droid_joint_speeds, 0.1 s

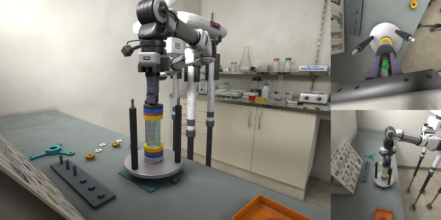R joints -81 102 82 80 79 100 63, 682 375 224, 1 -1 -100, -89 -45 0, 23. Torso joints 676. Base. Camera 1073 735 302, -76 -62 -20, -63 78 0

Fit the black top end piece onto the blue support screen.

[-0.01, 0.00, -0.01, 0.01, 0.00, 0.00, -0.01, 0.63, 0.000, 0.000, 0.000, 0.00]
